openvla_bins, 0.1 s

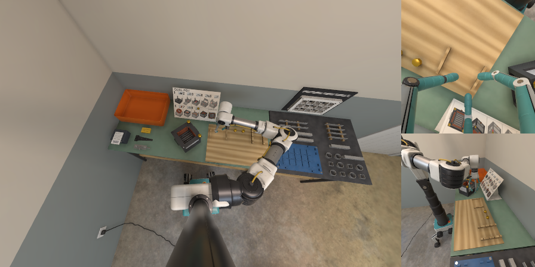R 152 -39 1101, 0 39 92, -99 -12 5, 42, tips 0 -28 199, 24 14 200, -24 14 199. Base. Camera 1974, 0 -39 -92

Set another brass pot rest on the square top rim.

142 126 133 127 120 105 62 128 128 128 128 128 128 128 128 128 128 128 128
